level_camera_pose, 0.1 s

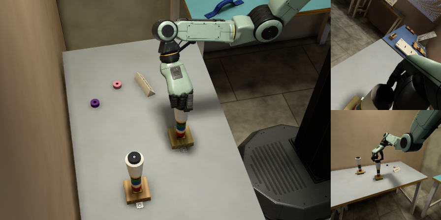R 63 1218 1045, 0 100 0, 33 0 -94, 21, tips 22 27 128, 23 83 130, 8 52 89, -14 48 79. Camera 2228, 1 77 64, 100 -1 0
R516805511500600500533500406021t500500500i500500500m500500500r500500500

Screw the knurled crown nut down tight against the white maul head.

R516805511500600500511500401004t500505498i501494497m500499496r500500496
